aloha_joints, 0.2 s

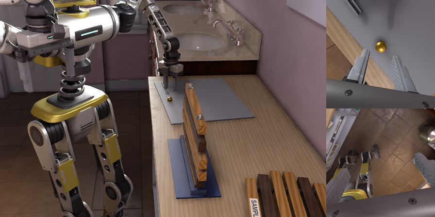R joints -7 123 29 111 -52 95 -147, 336 -322 437, 0 0 -100, 0 -100 0, 110. L joints 66 125 -118 127 -111 45 98, 99 468 77, -1 0 -100, 100 1 -1, 37. Torso joints 468. Base. Camera 1054 -799 778, -55 70 -46, 78 62 1
[1.156, 2.184, -2.058, 2.223, -1.937, 0.784, 1.711, 0.34, -0.121, 2.151, 0.508, 1.935, -0.905, 1.655, -2.561, 1.00, 0.468, 0.000, 0.000, 0.000]

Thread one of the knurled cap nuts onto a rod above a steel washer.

[1.171, 2.140, -2.110, 2.192, -1.975, 0.751, 1.747, 0.34, -0.123, 2.153, 0.508, 1.935, -0.904, 1.654, -2.560, 1.00, 0.468, 0.000, 0.000, 0.000]
